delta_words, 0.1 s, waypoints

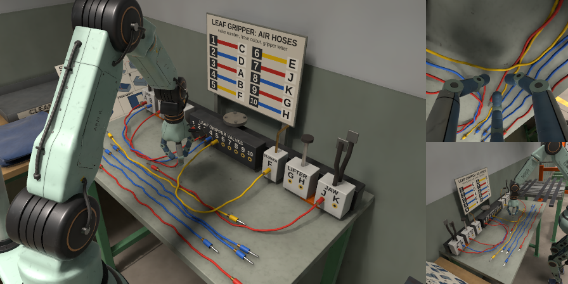R -111 659 929, 4 100 9, -73 9 -68, 30, tips 0 -22 147, 20 12 147, -20 12 147. Base. Camera 752, 0 54 84, 100 0 0

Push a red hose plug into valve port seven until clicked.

R left 56 down 36 away 29 tipnear 4 ccw 12 tipleft 1 open 1t500500500i501500500m500501500 B500500500
